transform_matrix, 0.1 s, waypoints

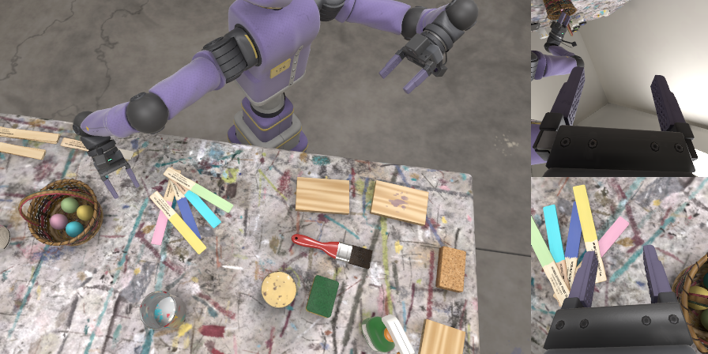R 103 -526 157, 79 -10 -61, -6 -99 9, 46. L 354 80 391, 7 -91 -40, 90 -12 43, 68. Camera 596 -444 1113, -30 21 -93, 60 80 -1
right matrix: 0.614 -0.056 0.787 0.103 0.039 -0.994 -0.101 -0.526 0.788 0.093 -0.609 0.157; gripper: 0.046
left matrix: 0.439 0.895 0.073 0.354 0.391 -0.117 -0.913 0.080 -0.809 0.429 -0.402 0.391; gripper: 0.068

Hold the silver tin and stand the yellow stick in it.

right matrix: 0.644 0.078 0.761 0.106 0.068 -0.997 0.045 -0.495 0.762 0.022 -0.647 0.097
left matrix: 0.440 0.895 0.074 0.354 0.390 -0.117 -0.913 0.079 -0.809 0.431 -0.400 0.391
